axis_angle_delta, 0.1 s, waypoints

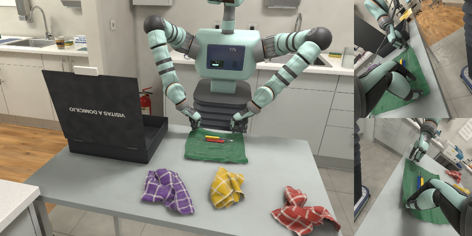R 422 -101 30, -18 0 -98, 34 94 -6, 0, tips 13 33 106, 14 44 106, 5 38 53. L 399 91 30, -8 0 -100, -34 94 3, 16, tips 12 -19 105, 12 -60 106, 5 -37 62. Base. Camera 1502 36 598, -88 -18 -43, -20 98 1

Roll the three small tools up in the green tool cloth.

right position: 0.0 0.0 0.0; rotation: -0.66 -0.75 0.00 0.7; gripper: 0.0; thumb: 0.2 2.1 -0.8; index: 0.4 -1.9 -0.9; middle: 0.0 0.0 0.0
left position: -0.3 0.1 -0.3; rotation: -0.06 -1.00 0.00 3.1; gripper: 1.7; thumb: 0.0 0.0 0.0; index: 0.0 0.0 0.0; middle: 0.0 0.0 0.0
base: 0.0 0.0 0.0
